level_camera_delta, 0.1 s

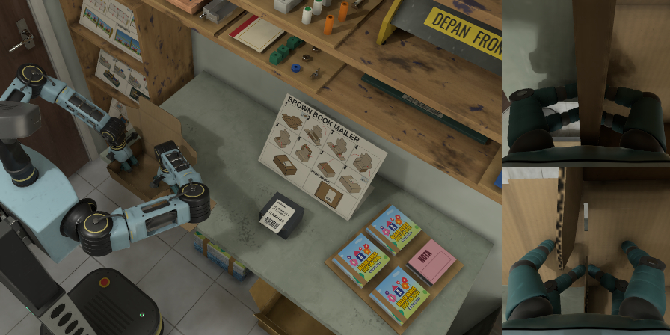R -237 1525 973, -2 100 -3, -80 1 60, 93, tips 21 -52 132, 19 58 132, -19 7 126, -19 -7 125. L -427 1538 1082, 1 100 0, 80 -1 -61, 2, tips 19 10 106, 19 -9 104, -19 -8 104, -19 11 102. Base. Camera 1541, 3 82 58, 100 -4 0

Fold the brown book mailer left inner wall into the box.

R500506500501500500485t498502499i500497499m500504501r500497501 L501511499500499501498t500492495i500510493m500510494r500495497 B500500500
